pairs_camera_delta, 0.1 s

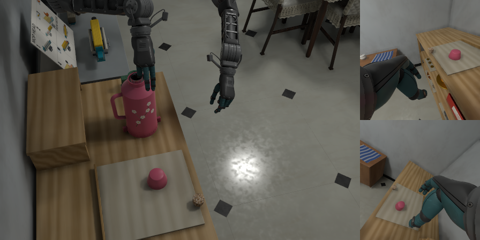R -100 -141 1227, 0 66 75, 12 75 -66, 83, tips 15 -2 124, 24 96 125, 6 95 125, -10 41 66. L 141 -57 1531, -40 69 60, -30 -72 63, 22, tips 15 -21 124, 15 -72 125, 6 -43 74, -10 -41 66. Base. Camera 1263, 0 -66 -75

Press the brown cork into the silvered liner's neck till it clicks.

R: position x=-1 y=+0 z=+0 rotation rx=-0.2 ry=+0.0 rz=+0.0 grip=+1 thumb thumb_x=+0 thumb_y=+0 thumb_z=+0 index index_x=+0 index_y=+0 index_z=+0 middle middle_x=+0 middle_y=+0 middle_z=+0 ring ring_x=+0 ring_y=+0 ring_z=+0 | L: position x=+3 y=+0 z=-3 rotation rx=+0.0 ry=+0.0 rz=-0.1 grip=-1 thumb thumb_x=+0 thumb_y=+0 thumb_z=+0 index index_x=+0 index_y=+0 index_z=+0 middle middle_x=+0 middle_y=+0 middle_z=+0 ring ring_x=+0 ring_y=+0 ring_z=-1 | base forward=+0 left=+0 turn_left=+0.0
